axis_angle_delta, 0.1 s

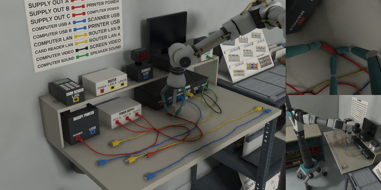R 513 -495 871, 6 -1 -100, -96 27 -6, 34, tips 0 -40 200, 13 8 200, -13 8 200. Base. Camera 107 860 1621, 35 -84 -42, -93 -38 -1

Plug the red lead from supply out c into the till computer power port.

position: 0.0 0.0 -0.8; thumb: 0.0 0.0 0.0; index: 0.1 0.0 0.0; middle: 0.0 0.0 0.0
base: 0.0 0.0 0.0
